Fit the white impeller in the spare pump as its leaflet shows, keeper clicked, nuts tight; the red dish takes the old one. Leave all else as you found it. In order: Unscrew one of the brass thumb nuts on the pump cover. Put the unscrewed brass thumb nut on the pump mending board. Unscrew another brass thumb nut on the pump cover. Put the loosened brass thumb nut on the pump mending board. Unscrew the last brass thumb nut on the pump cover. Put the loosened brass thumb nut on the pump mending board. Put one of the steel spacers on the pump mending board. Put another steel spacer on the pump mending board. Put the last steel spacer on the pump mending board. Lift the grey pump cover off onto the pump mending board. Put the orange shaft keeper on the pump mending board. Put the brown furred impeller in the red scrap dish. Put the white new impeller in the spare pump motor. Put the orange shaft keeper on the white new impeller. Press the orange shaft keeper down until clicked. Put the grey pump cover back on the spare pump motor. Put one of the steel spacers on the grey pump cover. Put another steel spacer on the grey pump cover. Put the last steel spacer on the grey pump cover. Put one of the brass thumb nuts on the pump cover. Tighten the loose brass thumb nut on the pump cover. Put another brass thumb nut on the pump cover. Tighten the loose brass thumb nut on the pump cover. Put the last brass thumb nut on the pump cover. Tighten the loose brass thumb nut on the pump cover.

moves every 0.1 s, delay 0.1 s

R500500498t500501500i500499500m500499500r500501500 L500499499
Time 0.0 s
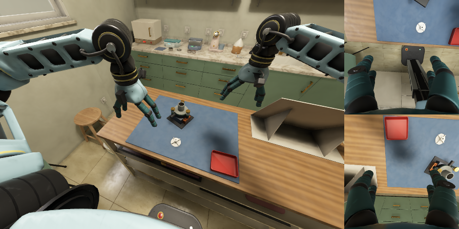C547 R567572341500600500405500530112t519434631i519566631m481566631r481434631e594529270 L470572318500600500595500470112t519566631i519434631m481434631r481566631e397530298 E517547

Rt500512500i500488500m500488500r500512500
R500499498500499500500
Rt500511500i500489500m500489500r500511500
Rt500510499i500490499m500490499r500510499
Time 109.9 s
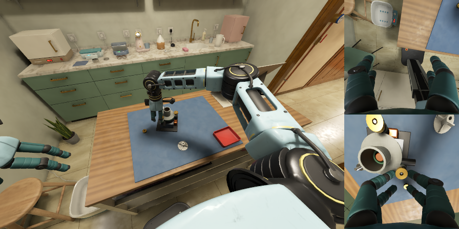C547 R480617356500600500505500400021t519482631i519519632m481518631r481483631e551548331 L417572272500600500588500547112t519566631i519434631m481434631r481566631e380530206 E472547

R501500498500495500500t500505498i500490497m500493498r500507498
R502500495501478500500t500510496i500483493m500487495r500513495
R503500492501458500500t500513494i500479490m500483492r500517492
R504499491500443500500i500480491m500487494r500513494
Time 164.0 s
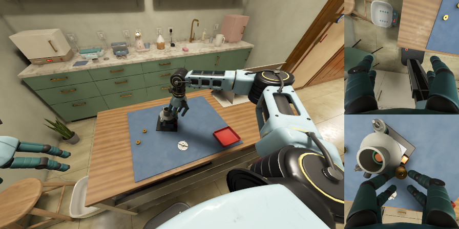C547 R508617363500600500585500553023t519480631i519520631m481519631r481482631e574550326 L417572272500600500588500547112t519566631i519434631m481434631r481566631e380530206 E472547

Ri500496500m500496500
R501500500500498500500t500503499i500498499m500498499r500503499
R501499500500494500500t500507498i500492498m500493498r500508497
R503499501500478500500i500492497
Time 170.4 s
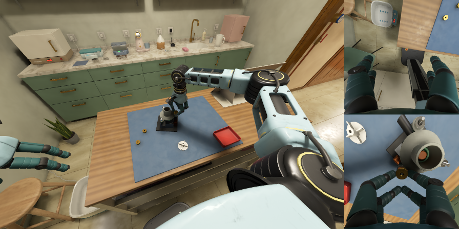C547 R509617370500600500432500573022t518481630i519520631m481507627r481492627e572551327 L417572272500600500588500547112t519566631i519434631m481434631r481566631e380530206 E472547

R505500491500555500500t500496500e505496498
R504500490500560500500t500499500i500502500
R503499489500562500500m500508502r500494502
R501499489500563500500m500509503r500492503
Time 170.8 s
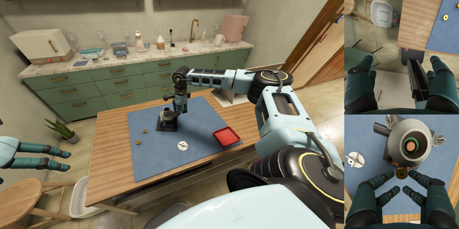C547 R510617367500600500491500600027t518478630i519522631m481511627r481488627e574550326 L417572272500600500588500547112t519566631i519434631m481434631r481566631e380530206 E472547

R498499489500563500500t500500501m500510503r500491503
R496500489500563500500t500499501m500508502r500493502
R495500490500563501500e497497501
R494499492500559501500r500497501
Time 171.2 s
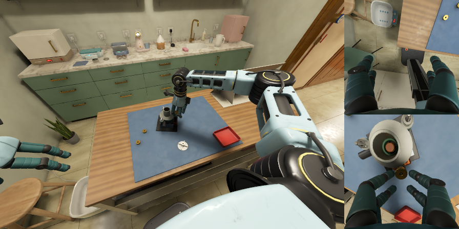C547 R509617364500600501560499580028t518478631i519522631m481520630r481480630e575550326 L417572272500600500588500547112t519566631i519434631m481434631r481566631e380530206 E472547

R496499494500543501500m500502501
hold
hold
Rr500499500
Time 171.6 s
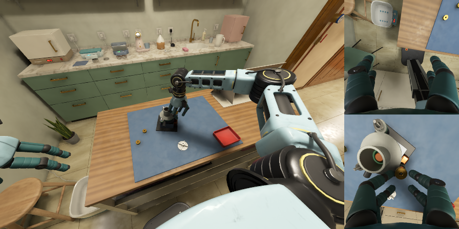C547 R508617363500600501585500553028t518478631i519522631m481522631r481478631e575549326 L417572272500600500588500547112t519566631i519434631m481434631r481566631e380530206 E472547

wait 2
Rt500505500i500494500m500495500r500505500
R500499499500499500500r500505500
R501499499500498500500t500505500m500494500
Rt500500499i500496500m500495500r500505500
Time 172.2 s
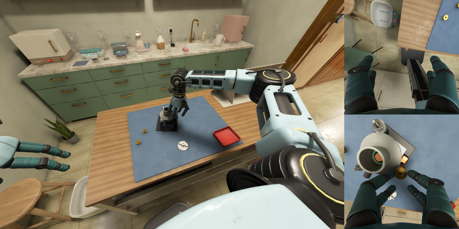C547 R508617362500600500585500553021t518481631i519518631m481519631r481481631e574549326 L417572272500600500588500547112t519566631i519434631m481434631r481566631e380530206 E472547

R501500500500498500500t500503499i500495498m500496499r500503499
R501500500500495500500t500509497i500488495m500490496r500510496
R503499502500478500500t500514495i500482492m500484493r500515493
R505499504500460500500t500514495i500481492m500484493r500516493
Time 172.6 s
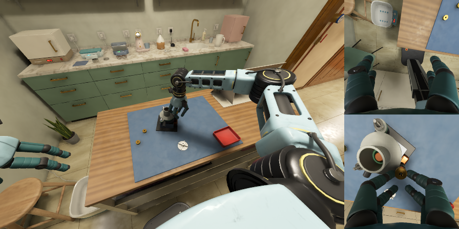C547 R508617363500600500582500557019t518482631i519516631m481512630r481487629e574549326 L417572272500600500588500547112t519566631i519434631m481434631r481566631e380530206 E472547

R506499506500446500500t500514495i500480492
R505499507500440500500r500507497
R504499508501438500500
R502499509501438500500i500480491
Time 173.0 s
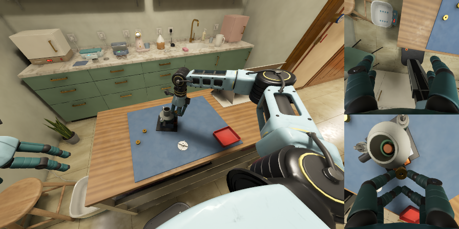C547 R510617365500600500536500593018t518483631i519517631m481506627r481494627e575550326 L417572272500600500588500547112t519566631i519434631m481434631r481566631e380530206 E472547

R501499509501438500500e493499503
R499499509500438500500e492499503
R497499508500438500500e491497503
R496499507500441500500e491499503
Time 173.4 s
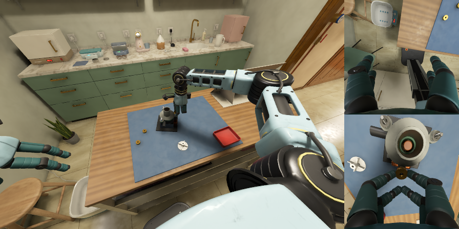C547 R510617368500600500466500594017t518483631i519517631m481505627r481494627e573550326 L417572272500600500588500547112t519566631i519434631m481434631r481566631e380530206 E472547

R497499504501458500500e494500502
R498499501501477500500
hold
hold
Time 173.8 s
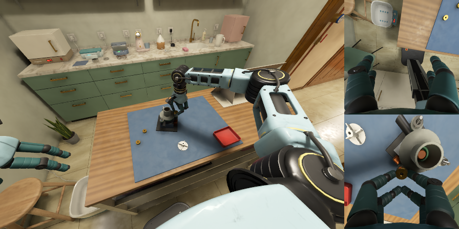C547 R509617370499600500428499569017t519483631i519517631m481505627r481494627e572550327 L417572272500600500588500547112t519566631i519434631m481434631r481566631e380530206 E472547

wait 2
Rt500506498i500489496m500496498r500504498
R502499498500504500500t500501500i500501500m500499500r500499500
R503499496500521500500t500498500i500502500m500502500r500498500
R504499493500541500500t500496500i500504500m500504500r500496500
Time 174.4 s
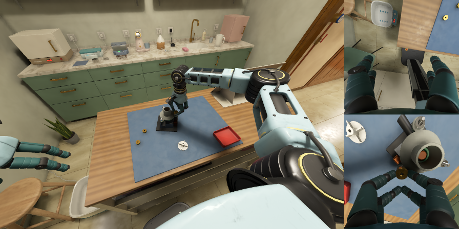C547 R509617370500600500429499571020t519483631i519519631m481506627r481492627e572550327 L417572272500600500588500547112t519566631i519434631m481434631r481566631e380530206 E472547

R505499491500555500500t500495500i500503500m500505500r500496500
R504500490499561500500
R503500489499562500500t500499500m500504501r500496501
R500500489500563500500m500508502r500493502
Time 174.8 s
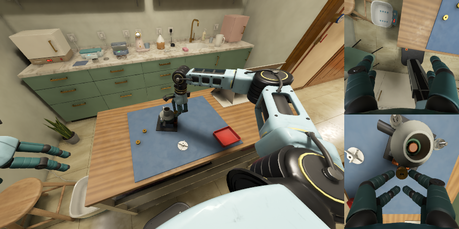C547 R510617367500600500482500598028t519478631i519522631m481511627r481489627e574550326 L417572272500600500588500547112t519566631i519434631m481434631r481566631e380530206 E472547

R498499489500563500500t500499500m500509503r500492503e502498499
R496499490500563500500t500499500m500509503r500492503e499495500
R495499490500563501500m500506502r500494502
R495499491500559500500m500504501
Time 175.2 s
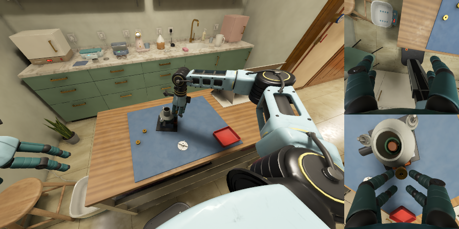C547 R509617364500600500552500585029t519477631i519522631m481519630r481481630e575550326 L417572272500600500588500547112t519566631i519434631m481434631r481566631e380530206 E472547

R496499494500542500500
R498499497500523500500
hold
hold
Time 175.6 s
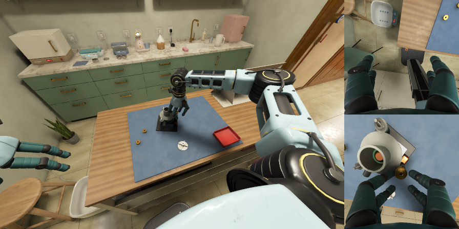C547 R508617363500600500585500553029t519477631i519522631m481522631r481478630e574549326 L417572272500600500588500547112t519566631i519434631m481434631r481566631e380530206 E472547

hold
hold
R500499499500499500500t500504500i500494499m500496500r500504500
hold
R501499499500498500500t500504500m500496500
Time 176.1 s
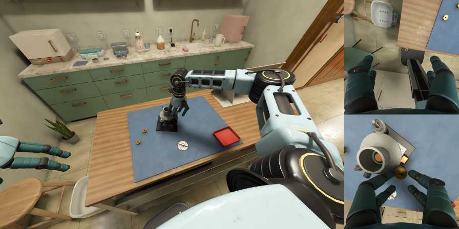C547 R508617363500600500585500553023t519480631i519519631m481520631r481481630e574549326 L417572272500600500588500547112t519566631i519434631m481434631r481566631e380530206 E472547

R501500499500498500500i500495500m500496500r500504500
R501500499500498500500t500499500i500501500m500496500
R501500499500495500500t500501500i500499500m500499500r500501500
R503499501500478500500t500505498i500492497m500494498r500505498
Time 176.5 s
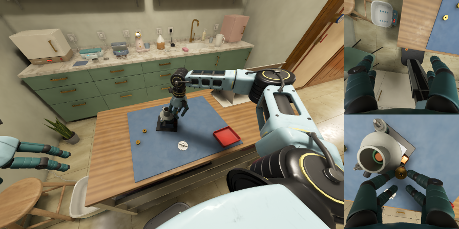C547 R508617363500600500583500555023t519480631i519519631m481516631r481484630e574549326 L417572272500600500588500547112t519566631i519434631m481434631r481566631e380530206 E472547

R505499504500460500500t500511496i500484494m500488495r500512495
R506499506500446500500t500513495i500479491m500483492r500517493
R505499508500440500500i500481492m500487494r500513494
R504499508501438500500t500512496i500481492r500508497
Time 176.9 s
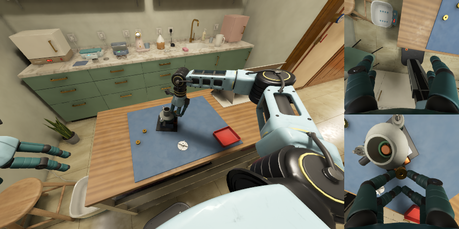C547 R510617365500600500544500590018t519482630i519516631m481506627r481494627e575550326 L417572272500600500588500547112t519566631i519434631m481434631r481566631e380530206 E472547

R502499508501438500500e497499501
R500499508500438500500t500512496e496498501
R498499508500438500500e492498503
R497499508500438500500
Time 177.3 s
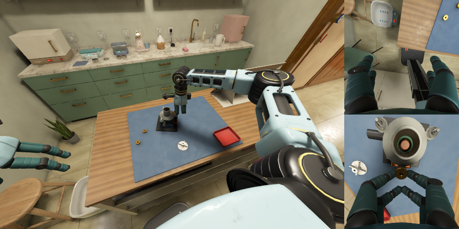C547 R510617368500600500474500597018t519483630i519517631m481506627r481494627e574550326 L417572272500600500588500547112t519566631i519434631m481434631r481566631e380530206 E472547

R496499507500441500500
R497499504500458500500
R498499501500477500500
hold
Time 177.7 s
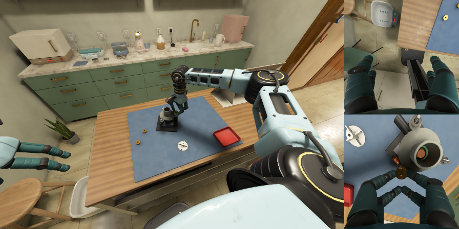C547 R509617370500600500429500570018t519483630i519517631m481506627r481494627e572551327 L417572272500600500588500547112t519566631i519434631m481434631r481566631e380530206 E472547

hold
R501499498
hold
Rt500506498i500490496m500496498r500504498
Rt500499500i500499500m500501500r500501500
R502499496500512500500t500498500i500502500m500502500r500498500
R504499494500531500500t500496500i500504500m500504500r500496500
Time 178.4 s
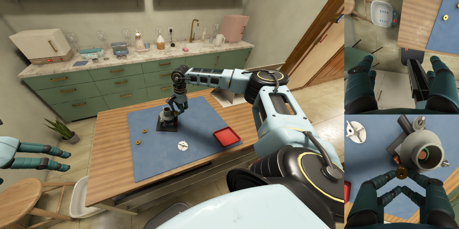C547 R509617370500600500428500569020t519482630i519519631m481507627r481494627e572551327 L417572272500600500588500547112t519566631i519434631m481434631r481566631e380530206 E472547

R505499492500549500500t500496500r500496500
R505499490500559500500t500498500
R503500490500562500500t500501500e506497497
R501500489500563500500t500500501m500507502r500493502
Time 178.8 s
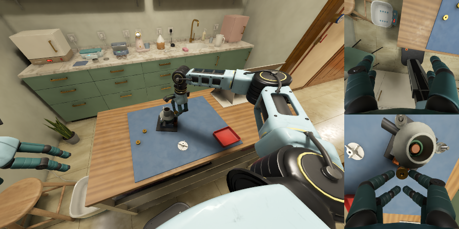C547 R510617368500600500474500596027t519479630i519522631m481510627r481490627e574551326 L417572272500600500588500547112t519566631i519434631m481434631r481566631e380530206 E472547

R499499489500563500500m500509503r500491503
R498499489500563500500t500498500m500510503r500490503
R496499490500562500500t500499500r500493502
R495500491500562500500t500499500m500505501r500495501
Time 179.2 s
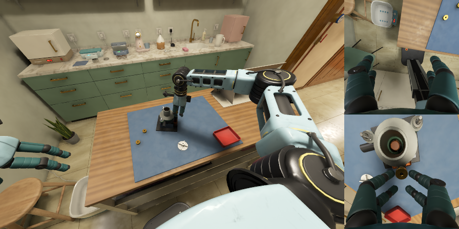C547 R510617365500600501544499590028t519478631i519522631m481519630r481481630e575550326 L417572272500600500588500547112t519566631i519434631m481434631r481566631e380530206 E472547

R495500493500552500500m500503501r500497501
R496500495500533500500i500501500e497498501
R498499497e497497501
hold
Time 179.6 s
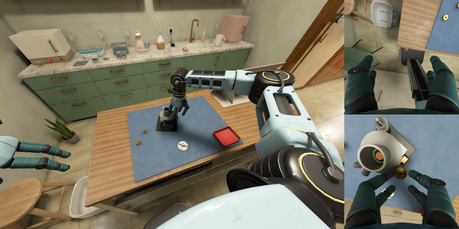C547 R508617363501600500584499554029t519478631i519522631m481522631r481478631e574550326 L417572272500600500588500547112t519566631i519434631m481434631r481566631e380530206 E472547

hold
hold
Rt500505500i500495500m500496500r500505500
R501499499500499500500
R501499499500498500500m500496500r500505500
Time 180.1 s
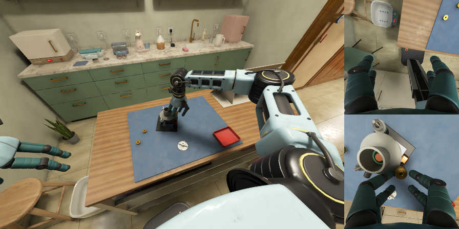C547 R508617362501600500585499553025t519480631i519521631m481521631r481479631e574550326 L417572272500600500588500547112t519566631i519434631m481434631r481566631e380530206 E472547

Rt500499500i500495500m500496500r500505500
R501500500500498500500i500499500m500496500
R501500500500494500500t500502499i500498499m500499500r500501499
R503500502500478500500t500508498i500492497m500494498r500507497
